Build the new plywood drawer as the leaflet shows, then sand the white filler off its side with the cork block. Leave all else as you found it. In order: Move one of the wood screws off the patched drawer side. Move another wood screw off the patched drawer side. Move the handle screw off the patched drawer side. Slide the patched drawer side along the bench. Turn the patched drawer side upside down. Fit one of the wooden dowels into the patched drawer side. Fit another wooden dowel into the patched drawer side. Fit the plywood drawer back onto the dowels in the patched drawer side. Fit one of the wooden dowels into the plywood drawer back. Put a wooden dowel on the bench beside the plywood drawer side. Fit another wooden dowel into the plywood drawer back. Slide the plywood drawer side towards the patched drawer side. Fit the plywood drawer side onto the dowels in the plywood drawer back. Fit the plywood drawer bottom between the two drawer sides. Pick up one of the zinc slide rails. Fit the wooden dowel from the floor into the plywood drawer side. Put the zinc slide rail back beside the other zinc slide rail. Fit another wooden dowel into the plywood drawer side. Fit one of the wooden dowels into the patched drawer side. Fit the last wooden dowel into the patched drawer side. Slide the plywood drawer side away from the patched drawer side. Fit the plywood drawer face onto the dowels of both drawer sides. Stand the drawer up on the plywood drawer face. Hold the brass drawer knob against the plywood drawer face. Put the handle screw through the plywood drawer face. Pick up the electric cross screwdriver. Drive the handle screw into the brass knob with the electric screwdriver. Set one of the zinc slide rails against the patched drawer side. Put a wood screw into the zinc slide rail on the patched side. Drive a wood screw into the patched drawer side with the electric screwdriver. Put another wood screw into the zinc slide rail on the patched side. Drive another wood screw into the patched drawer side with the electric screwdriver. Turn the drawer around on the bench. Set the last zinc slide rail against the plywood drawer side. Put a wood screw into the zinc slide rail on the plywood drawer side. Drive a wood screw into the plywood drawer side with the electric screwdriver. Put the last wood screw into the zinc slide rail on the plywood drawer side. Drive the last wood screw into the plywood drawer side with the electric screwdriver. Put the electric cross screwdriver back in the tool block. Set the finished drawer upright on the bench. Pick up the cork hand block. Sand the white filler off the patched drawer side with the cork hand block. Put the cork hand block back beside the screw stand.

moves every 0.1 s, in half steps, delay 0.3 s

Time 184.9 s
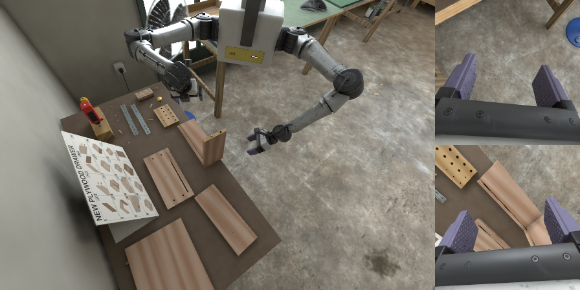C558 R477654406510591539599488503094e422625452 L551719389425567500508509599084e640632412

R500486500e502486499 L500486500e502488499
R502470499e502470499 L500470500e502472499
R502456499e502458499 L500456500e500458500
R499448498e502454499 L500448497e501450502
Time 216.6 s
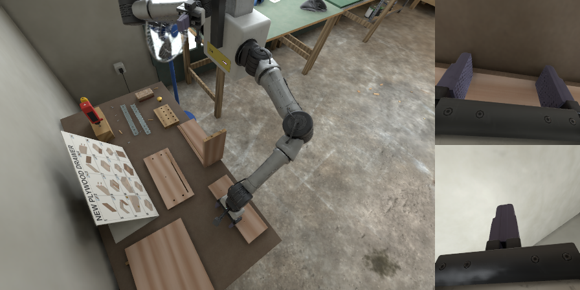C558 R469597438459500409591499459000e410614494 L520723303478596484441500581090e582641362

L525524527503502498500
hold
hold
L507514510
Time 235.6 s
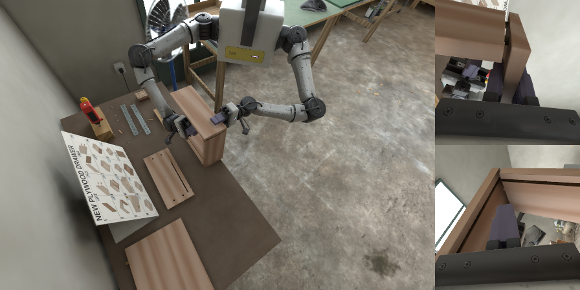C558 R486677378571459442528591469000e416647458 L502664380418499443500400501015e621676415

hold
L499514498
hold
hold
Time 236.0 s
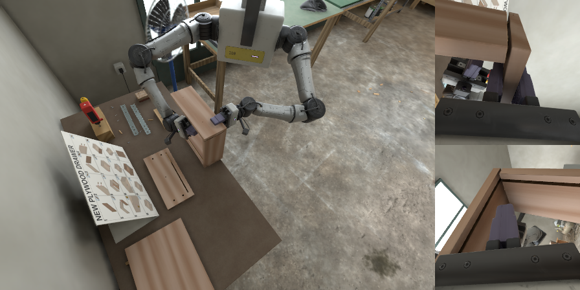C558 R486677378571459442528591469000e416647458 L502665380418499443500400502015e621677415

L499516498
L499518498
hold
hold
L499520498
hold
L500520497
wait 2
L499510498
L499502498
L499500498
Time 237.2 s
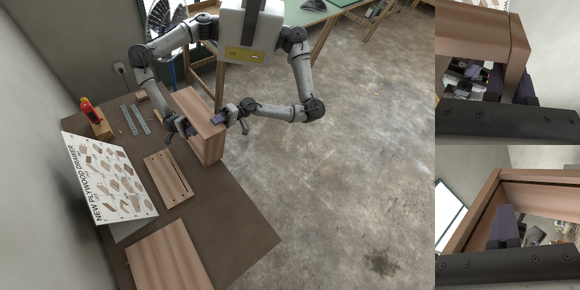C558 R486677378571459442528591469000e416647458 L502665380418499443500400502015e621677415

hold
hold
R486516491501502514500e495504506
R471534481499504533500e489502513
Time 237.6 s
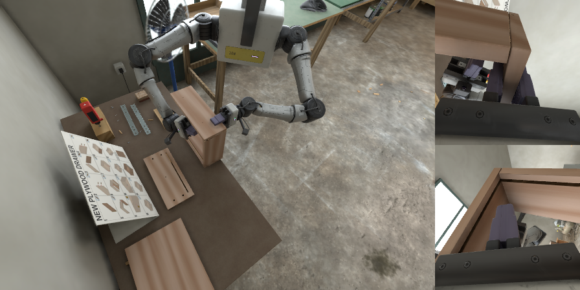C558 R486677378571459442528591469000e416647458 L502665380418499443500400501015e621677415

R458540469498506548500e492488509
R455526456494508556500e495478504
R469486444486508555500e500464497
R487444438480506547500
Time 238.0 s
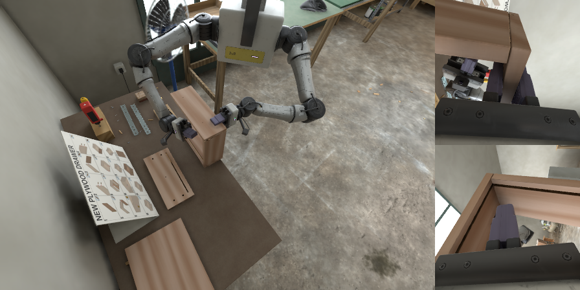C558 R482682376575470441512594468000e415647460 L502665380418499443500400501015e621677415

R498418437478506538500
R501412440478508531500
R495412439477512527500
R484416435479518525500
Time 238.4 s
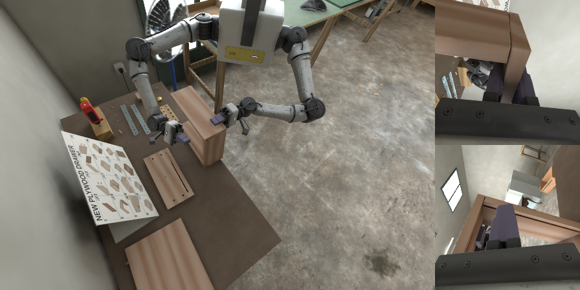C558 R477679365579491439479589460000e415640458 L502665380418499443500400501015e621677415

R466430430482524526500
R447446427486530525500
R425470431491536522500
R411492436496538518500
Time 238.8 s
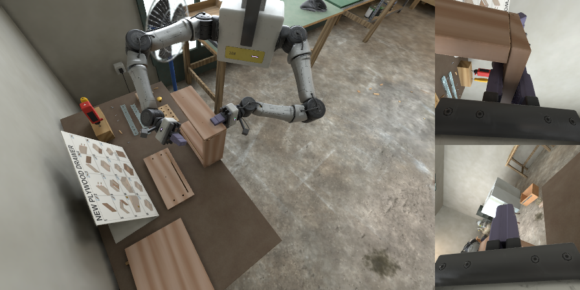C558 R475658350573498432454573449000e419629455 L502665380418500443500400501015e621677415

R401518446503540515500
R398532456507540512500
R398548466511540512500
R407556471517538513500
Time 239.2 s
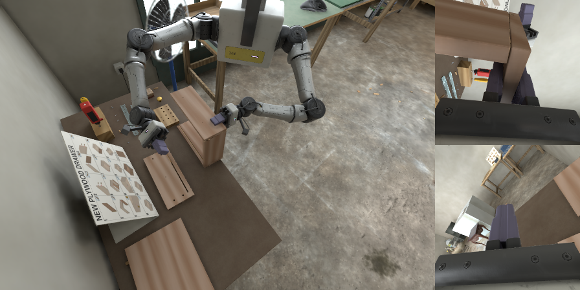C558 R461653337556503417434562457000e422627452 L502665380418499443500400501015e621677415

R445556476527534517500
R493548483535528521500
R547518493531512522500
R585488504526496518500
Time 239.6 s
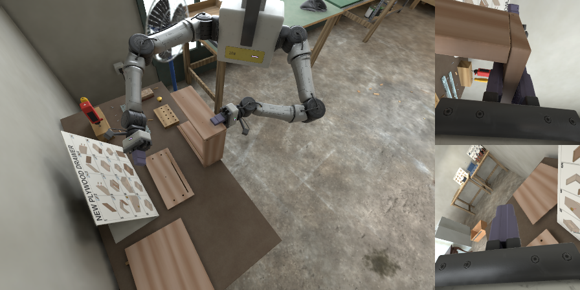C558 R438663328527517405418556487000e422632451 L502665380418500443500400501015e621677415

R599470514519488516500e537424486
R599466519515486517500e518456497
R600472531516484518500e502480503
R602466534514480519500e505476504
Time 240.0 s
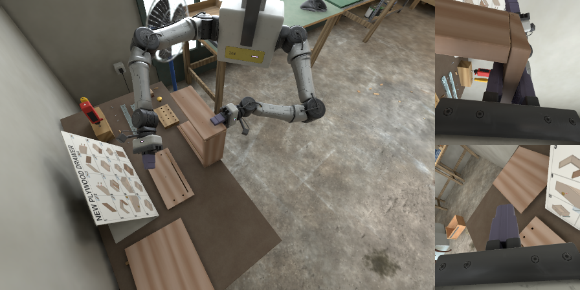C558 R447665327517538409411545502000e430622446 L502665380418500443500400501015e621677415

R597470541514480519500
R594472547513480521500
R590478555513480521500
R585486564514480522500
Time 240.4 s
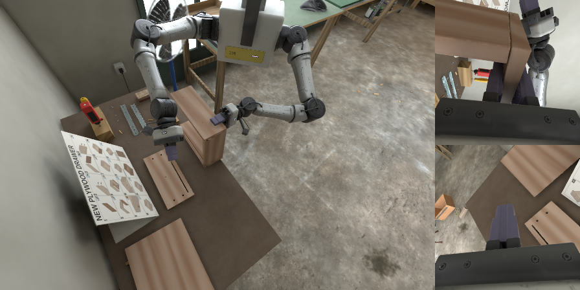C558 R471658334522551417405531494000e432615446 L502665380418500443500400501015e621677415

R580492572515478524500e520450510
R575498579516478525500
R568504582516480525500
R564508580515480524500
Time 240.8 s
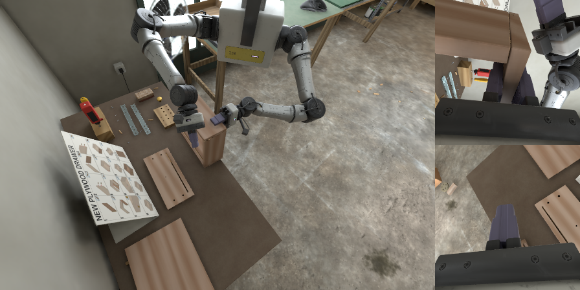C558 R490653347524563426403517482000e435605448 L502665380418500443500400501015e621677415

R547518557512484516500
R526526533509492508500e516490495
R512522513505496504500
hold
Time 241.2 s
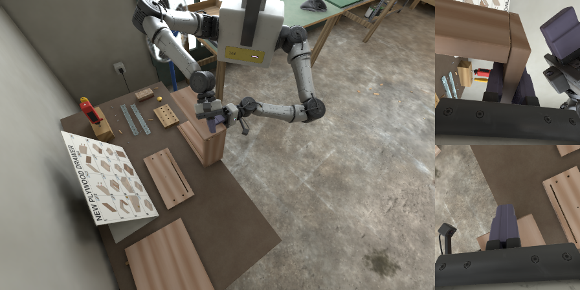C558 R504654363522574437405502469000e440596450 L502665380418500443500400501015e621677415

R499502498500500500500
hold
hold
R498510501
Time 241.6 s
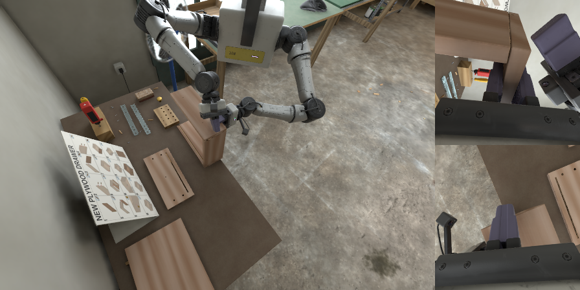C558 R506657366522577439406500466000e442595449 L502665380418500443500400501015e621677415

R498520501
R497522502
R497516502
R498514504
R498518504
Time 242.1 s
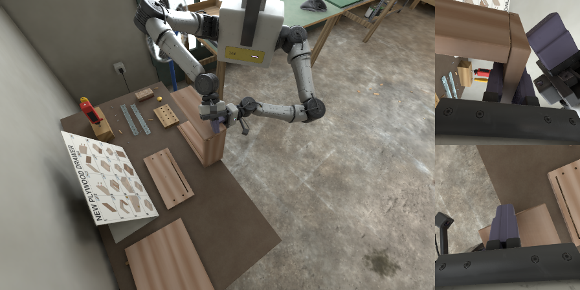C558 R506660366522577439406500466000e442596448 L502665380418500443500400501015e621677415

R496524505
R496530508e492520493
R496530508504502502500e494522492
Re500516493
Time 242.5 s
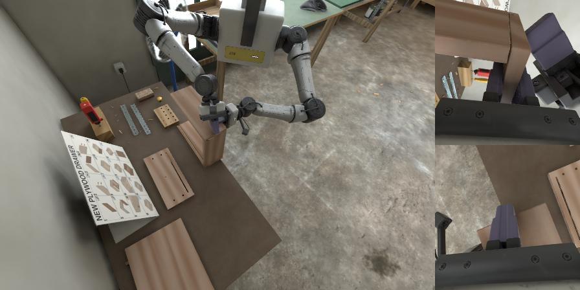C558 R506661366522576438406500466000e441596448 L502665380418500443500400500015e621677415

R496530505
hold
hold
R496534508
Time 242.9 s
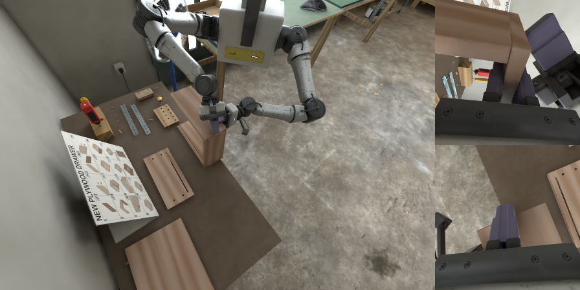C558 R506661366522575438406500467000e440598448 L502666380418500443500400500015e621677415

R496538508
hold
hold
R498518507
R498498504
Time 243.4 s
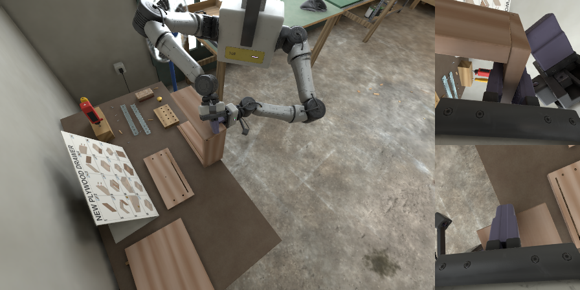C558 R506661366522575437406500467000e440598448 L502666380418500443500400500015e621677415

R500478500
R502460496
R504468495
Re504490502
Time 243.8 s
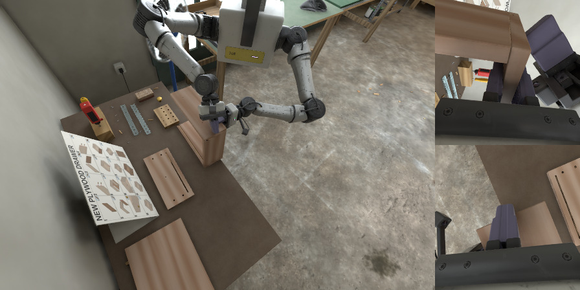C558 R506660367521576439406500467000e440598448 L502666380418500443500400500015e620676415

hold
hold
R500488500
R500472500
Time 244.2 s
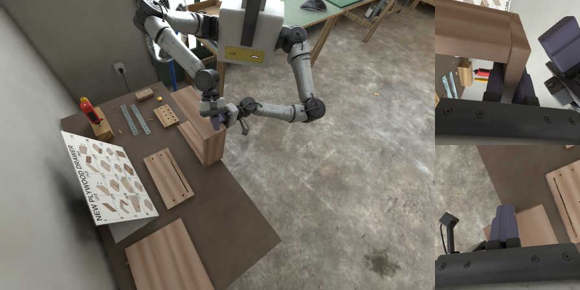C558 R506655366521577439406500467000e441596449 L502666380418500443500400500015e621676415

R500444500
R500422500
R500406500e503468520
R500406500e505468521
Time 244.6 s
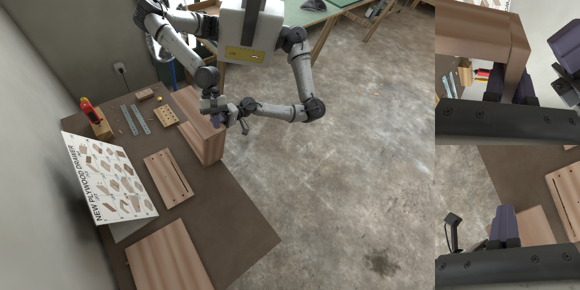C558 R506651366521577439406500467000e441594450 L502666380418500443500400500015e621676415

R500404500e507470517
R500410500e508474514
R500424500e508480511
R500446500e508486507
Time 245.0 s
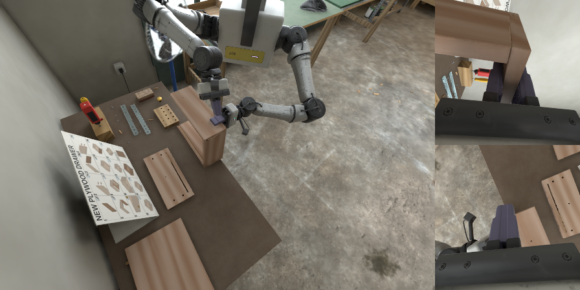C558 R506631366521577439406500467000e441588454 L502666380418500443500400500015e621676415

R499472498e505492504
hold
hold
R500500500
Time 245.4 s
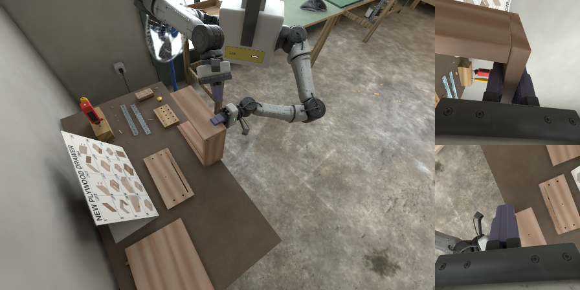C558 R506617366521577439406500467000e443584456 L502666380418500443500400500015e621676415

L499498498501500502500
L499490498506500505500
L499482498512500509500
L499480498524500519500
L498484497537500530500
L496496495545500534500
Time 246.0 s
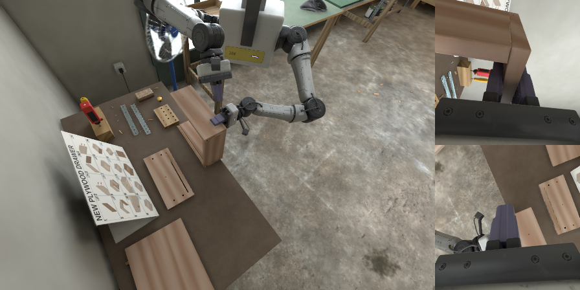C558 R506617366521577439406500467000e443583456 L502665380418501443501400498015e620676415

L496506495545500534500
L498520494545500534500
L498532494545500534500
L499540496544500532500e489558535
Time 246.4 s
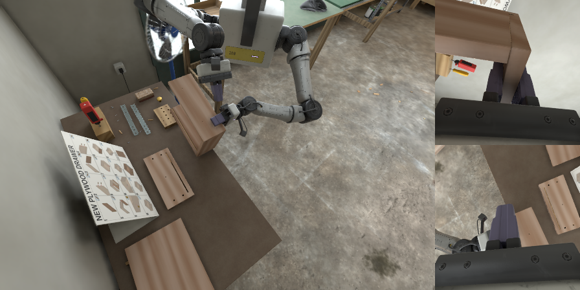C558 R506617366521577439406500467000e443583456 L502664380418501443518406471015e619680416

L498550494546498533500
L500558493546498533500
L498564494544500532500
L499566496540500530500
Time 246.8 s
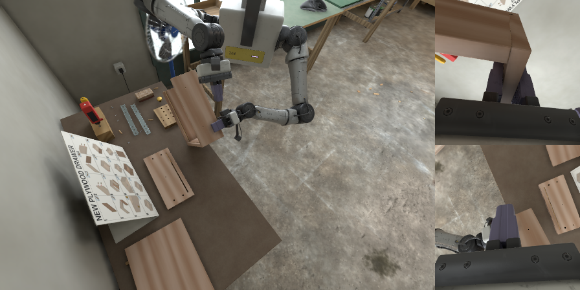C558 R506617366521577439406500467000e443583456 L501672378418501443537425445015e616691422

L499568496539500529500
L499568496536500526500
L499566496535500524500
L499566496533498525500
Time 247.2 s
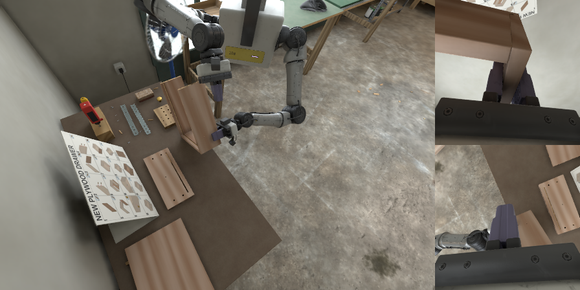C558 R506617366521577439406500467000e443583456 L501686377418501443550453427015e613704432

L499566496532498524500
L498566497531500522500
L499562496530500520500
L499548496522500516500
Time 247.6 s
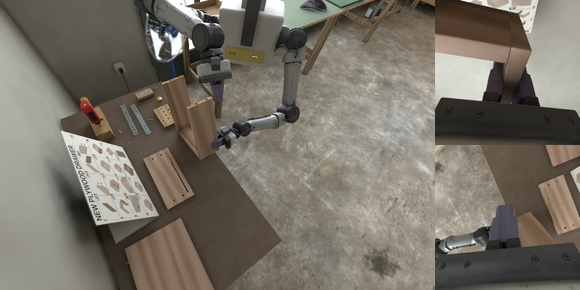C558 R506617366521577439406500467000e443583456 L502701376418501443556479420015e610713442

L498534497510500507525
L499518498
hold
hold
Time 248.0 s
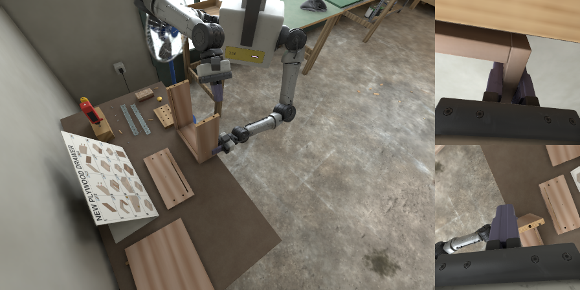C558 R506617366521577439406500467000e443583456 L502714376418501443557498418015e607717447

hold
L500502500
hold
hold
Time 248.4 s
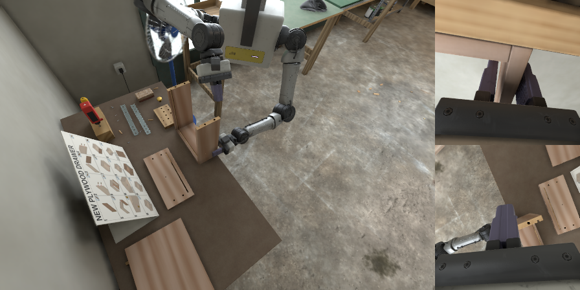C558 R506617366521577439406500467000e443583456 L501715375417501444556499417032e607717448

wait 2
L513500508
L526500518
L540500528
L549498536
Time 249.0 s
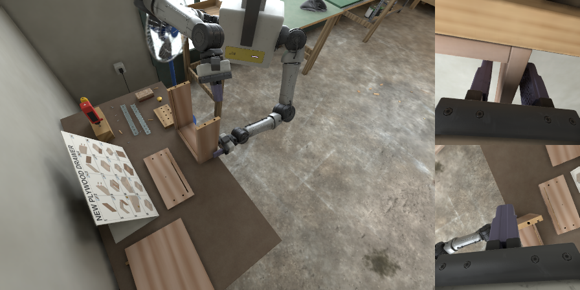C558 R506617366521577439406500467000e443584456 L501715376418501443557499418040e607717448

L554498543
L550496548
L539490566501500502500
L528484586
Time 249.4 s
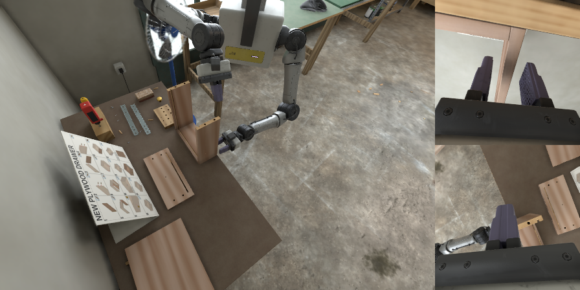C558 R506617366521577439406500467000e443584456 L511715382418501443557499418040e615719452

L522482598
L520480602
L520478602
L520478602
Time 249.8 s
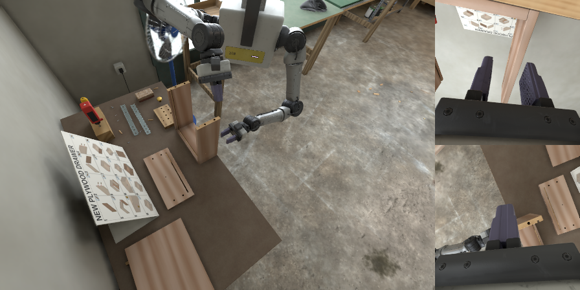C558 R506617366521577439406500467000e443584456 L519712398418501443557500418040e625723464

L519480603
L519480603
L519478603e520498587
L518478599
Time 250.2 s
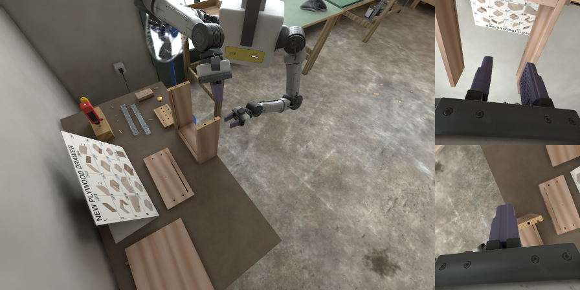C558 R506617366521577439406500467000e443584456 L523708420418501443557500418040e630727483

L515482581
L510488557
L504494529
hold
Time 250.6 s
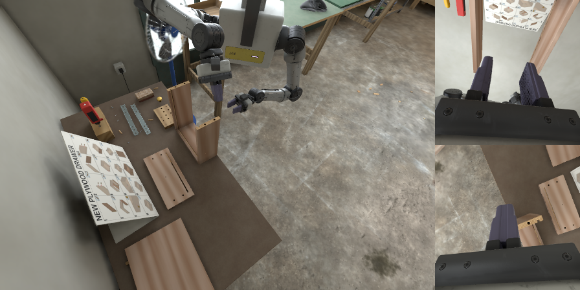C558 R506617366521577439406500467000e443584456 L527703441418501443557500418040e634727502

hold
hold
hold
hold
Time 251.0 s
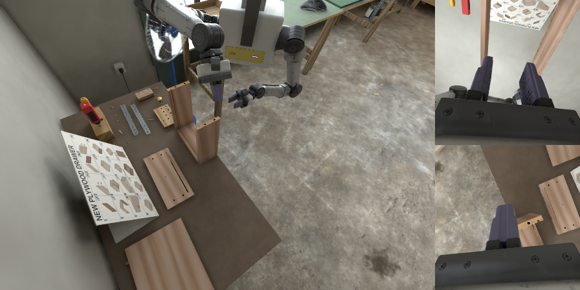C558 R506617366521577439406500467000e443584456 L528702447418501443557500418040e635726510

L501502502
hold
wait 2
B500500499
B502499493
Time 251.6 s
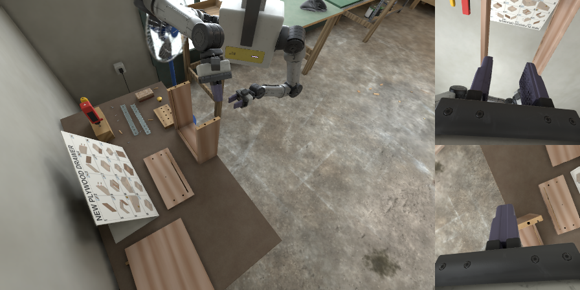C558 R506617366521577439406500467000e443583456 L528702447418501443557500418040e635726511

L498500501 B505496480
B508492466
B511489453
B514487442
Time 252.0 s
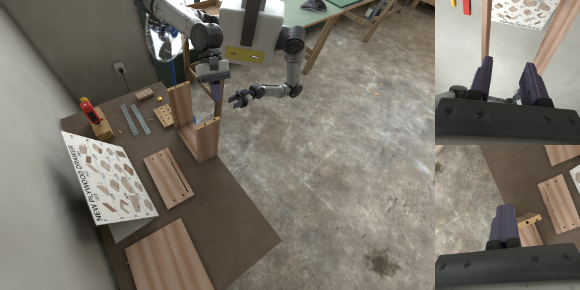C558 R504617366520577439405500468000e443583457 L527703447417501445555500417040e635726510

B516486433
B518486428
B520487425
B520488426
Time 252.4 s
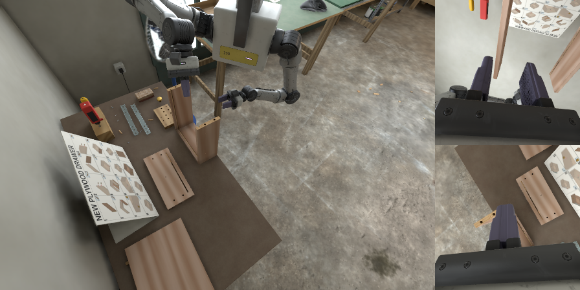C558 R476617370511577437401500483000e430583468 L511702447410501457543500410040e628726495

B520489429
B519491436
B516493445
B513495456
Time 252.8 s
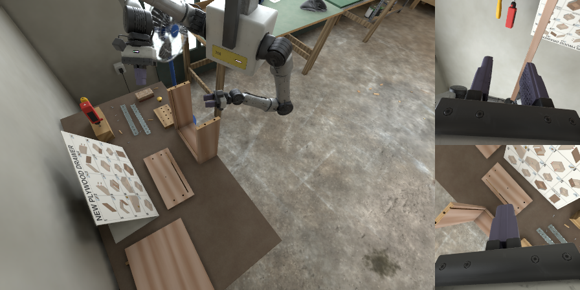C558 R437616382497577436400500505000e414584487 L488702449402501478522500402040e613726471

B509497469
B505499483
hold
hold
